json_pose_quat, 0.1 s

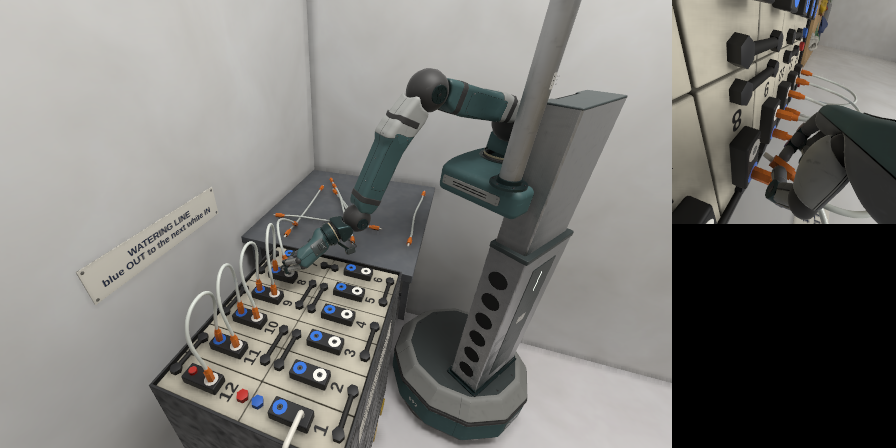R 218 691 915, 67 54 -50, -60 80 6, 3, tips 17 32 108, 19 55 109, 6 45 62. Base. Camera -427 950 1479, 70 -47 -54, -56 -83 -1
{"arm": {"position": [0.218, 0.691, 0.915], "rotation": [0.463, -0.260, 0.827, 0.183], "gripper": 0.003, "thumb": [0.017, 0.032, 0.108], "index": [0.019, 0.055, 0.109], "middle": [0.006, 0.045, 0.062]}, "base": [0.000, 0.000, 0.000]}

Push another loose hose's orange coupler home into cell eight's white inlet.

{"arm": {"position": [0.220, 0.693, 0.909], "rotation": [0.450, -0.260, 0.836, 0.174], "gripper": 0.000, "thumb": [0.017, 0.042, 0.101], "index": [0.023, 0.039, 0.097], "middle": [0.006, 0.045, 0.061]}}
